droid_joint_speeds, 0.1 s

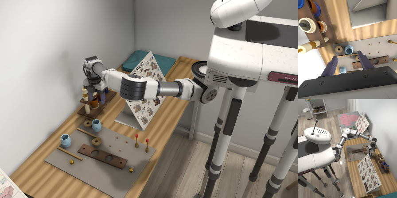R joints -48 110 103 96 71 75 55, 772 12 200, 1 0 -100, -99 15 -1, 62. Torso joints 684. Base. Camera 217 1004 1126, 20 -74 -64, -96 -28 1

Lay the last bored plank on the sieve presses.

[-0.54, -0.08, 0.01, 0.28, 0.15, -0.06, -1.36, 0.44, -0.007, 0.000, 0.000, 0.00]
